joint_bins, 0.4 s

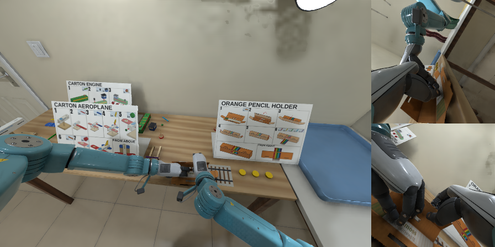R joints 23 17 -60 114 -36 -73 63, 468 -29 56, 48 3 -87, 87 5 49, 2, tips 15 41 123, 21 63 124, 4 53 125. L joints 81 38 -121 98 45 17 -2, 433 27 21, 31 -49 -82, 10 87 -48, 1, tips 15 -39 124, 21 -56 125, 4 -56 125. Torso joints 286. Base. Head 3 41. Camera 160 4 569, 75 4 -66, 5 -100 0

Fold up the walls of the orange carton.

143 115 146 133 188 87 93 16 128 123 129 128 130 128 128 133 130 128 128 128 128 128 128 128 38 128 129 127 128 128 128 128 128 128 128 128 128 128 128 128
